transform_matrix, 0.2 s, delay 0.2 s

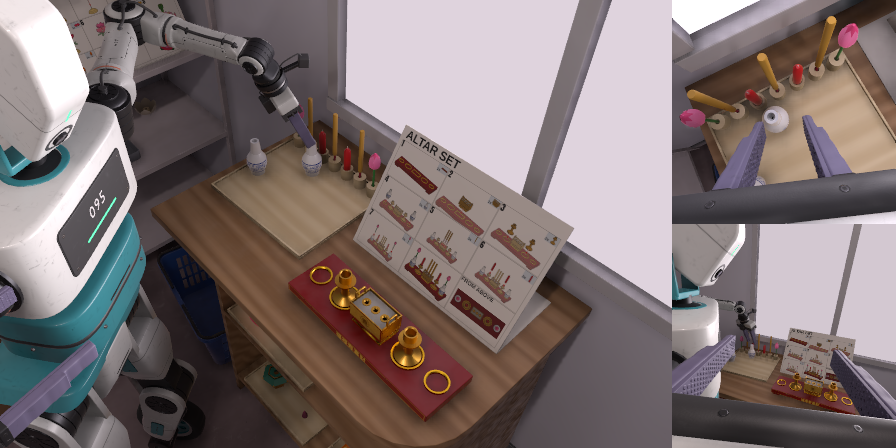R 221 -259 481, 37 93 -7, 93 -38 -4, 128. L 345 562 152, 32 22 -92, 56 -83 0, 50. Camera 629 -614 1089, -12 68 -72, 98 18 0
right matrix: 0.065 0.925 0.373 0.221 0.049 -0.377 0.925 -0.259 0.997 -0.042 -0.070 0.481; gripper: 0.128
left matrix: 0.762 0.561 0.323 0.345 0.516 -0.828 0.221 0.562 0.392 -0.001 -0.920 0.152; gripper: 0.050

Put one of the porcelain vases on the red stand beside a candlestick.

right matrix: 0.066 0.925 0.373 0.221 0.049 -0.377 0.925 -0.259 0.997 -0.043 -0.070 0.481
left matrix: 0.731 0.602 0.320 0.337 0.550 -0.798 0.246 0.579 0.404 -0.004 -0.915 0.138
